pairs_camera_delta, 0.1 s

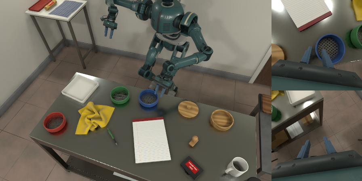R -229 -452 1612, -24 85 47, -79 -45 41, 45. L 157 24 1336, -25 85 47, -77 -46 43, 34. Base. Camera 1162, -5 -63 -78

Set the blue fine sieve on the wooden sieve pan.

R: position x=+0 y=+0 z=+0 | L: position x=-10 y=+18 z=-4 rotation rx=-0.4 ry=-0.3 rz=+0.3
